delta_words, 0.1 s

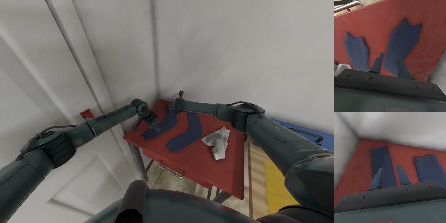R 65 509 622, 0 71 71, 100 -1 0, 36. L -67 507 440, 27 94 21, -61 0 80, 36. Base. Camera 1379, 0 65 76, 100 0 0

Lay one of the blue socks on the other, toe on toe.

R left 2 down 17 away 6 tipaway 0 L right 4 down 17 away 2 B500500500
